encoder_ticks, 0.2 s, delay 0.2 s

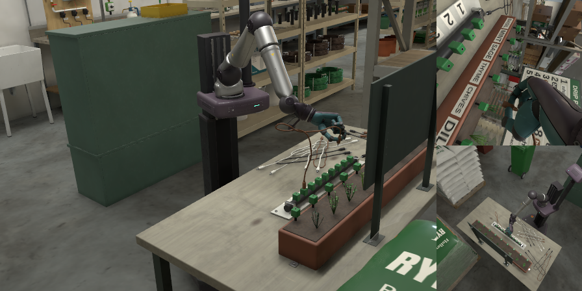R joints -6 46 -4 96 -63 -43 -32, 692 143 201, 86 3 -51, -5 100 -2, 0, tips 18 36 106, 18 57 108, 7 45 62, -10 43 56, -22 41 51. Torso joints 739. Base. Camera 1933 -892 845, -85 37 -38, 42 91 -6
1980,2571,2000,3143,1329,1555,1682,0,18,36,106,18,57,108,7,45,62,-10,43,56,-22,41,51,739,0,0,2048

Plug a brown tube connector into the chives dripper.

1977,2699,2008,2977,1373,1540,1630,0,20,52,96,22,40,96,7,45,62,-10,44,56,-21,41,51,739,0,0,2048
